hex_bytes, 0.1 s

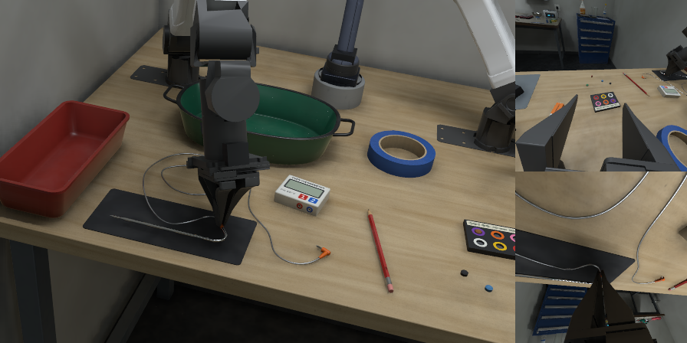R 5 559 723, 15 90 -42, 94 1 35, 3. L 491 437 830, -46 34 -82, -85 7 51, 75. Camera 579, 6 55 83, 99 -10 0

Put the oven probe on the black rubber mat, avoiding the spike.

80280080E8017F77FFFFF800800800800800800000
